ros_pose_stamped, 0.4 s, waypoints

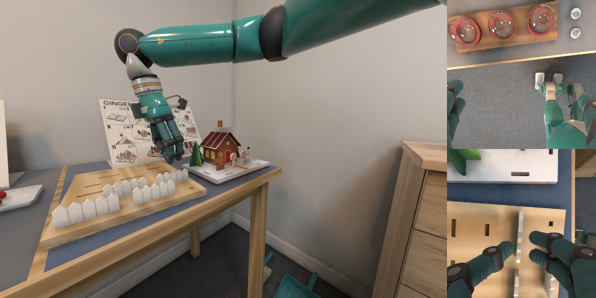R 544 -147 90, -2 -23 -97, -98 -19 7, 17, tips 0 -17 145, 12 17 146, -12 16 146. L 355 323 296, 0 0 -100, 0 -100 0, 126, tips 0 75 145, 12 -74 147, -12 -74 147. Base. Head -34 10. Camera 168 -52 172, 81 -55 -18, -56 -83 0
right_pose: {position: {x: 0.5439, y: -0.1471, z: 0.0902}, orientation: {x: 0.768, y: -0.630, z: 0.063, w: 0.097}}
right_gripper: {position: 0.0168}
right_thumb: {thumb_x: 0.0000, thumb_y: -0.0175, thumb_z: 0.1451}
right_index: {index_x: 0.0115, index_y: 0.0168, index_z: 0.1463}
right_middle: {middle_x: -0.0115, middle_y: 0.0161, middle_z: 0.1464}
left_pose: {position: {x: 0.3551, y: 0.3230, z: 0.2964}, orientation: {x: -1.000, y: 0.000, z: 0.000, w: 0.000}}
left_gripper: {position: 0.1261}
left_thumb: {thumb_x: 0.0000, thumb_y: 0.0751, thumb_z: 0.1454}
left_index: {index_x: 0.0115, index_y: -0.0741, index_z: 0.1465}
left_middle: {middle_x: -0.0115, middle_y: -0.0741, middle_z: 0.1465}
base: {forward: 0.0000, left: 0.0000, turn_left: 0.000}
head: {pan: -0.598, tilt: 0.177}

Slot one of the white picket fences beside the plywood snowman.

right_pose: {position: {x: 0.5435, y: -0.1356, z: 0.0403}, orientation: {x: 0.724, y: -0.679, z: 0.064, w: 0.102}}
right_gripper: {position: 0.0164}
right_thumb: {thumb_x: 0.0000, thumb_y: -0.0169, thumb_z: 0.1451}
right_index: {index_x: 0.0115, index_y: 0.0167, index_z: 0.1463}
right_middle: {middle_x: -0.0115, middle_y: 0.0165, middle_z: 0.1465}
base: {forward: 0.0002, left: 0.0000, turn_left: 0.000}
head: {pan: -0.600, tilt: 0.179}
